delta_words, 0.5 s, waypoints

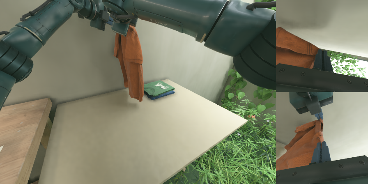R -48 -27 511, -3 19 98, 35 -92 19, 3. L -120 -35 651, 55 29 78, 29 -95 14, 3. Base. Head 12 30. Camera 401, 0 50 87, 100 0 0

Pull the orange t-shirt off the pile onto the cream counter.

R left 4 up 14 near 3 tipaway 1 tipright 1 close 2 L left 4 up 13 near 3 tipaway 1 tipright 1 close 1 B500500500 E500500
